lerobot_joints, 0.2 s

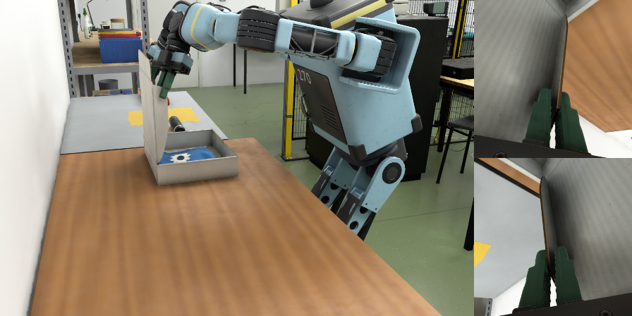R joints 123 30 -96 94 -111 96 101, 595 -198 271, 41 -33 -85, 63 78 0, 7. L joints 124 6 -97 78 -107 97 108, 592 42 271, 42 33 -85, -61 79 0, 7. Torso joints 450. Base. Camera 747 1345 561, -26 -90 -35, -96 28 0
{"right_j1.pos": 123.1, "right_j2.pos": 29.8, "right_j3.pos": -95.6, "right_j4.pos": 94.0, "right_j5.pos": -110.9, "right_j6.pos": 96.1, "right_j7.pos": 101.2, "right_grip.pos": 7, "left_j1.pos": 124.0, "left_j2.pos": 5.6, "left_j3.pos": -97.2, "left_j4.pos": 77.5, "left_j5.pos": -106.9, "left_j6.pos": 97.1, "left_j7.pos": 107.5, "left_grip.pos": 6, "t1.pos": 449.9, "forward.pos": 0.0, "left.pos": 0.0, "turn_left.pos": 0.0}

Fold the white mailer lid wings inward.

{"right_j1.pos": 123.1, "right_j2.pos": 32.1, "right_j3.pos": -95.4, "right_j4.pos": 96.8, "right_j5.pos": -111.3, "right_j6.pos": 93.8, "right_j7.pos": 96.2, "right_grip.pos": 8, "left_j1.pos": 124.3, "left_j2.pos": 8.0, "left_j3.pos": -96.9, "left_j4.pos": 81.2, "left_j5.pos": -107.4, "left_j6.pos": 95.1, "left_j7.pos": 103.5, "left_grip.pos": 8, "t1.pos": 449.8, "forward.pos": -0.2, "left.pos": -0.2, "turn_left.pos": 0.0}
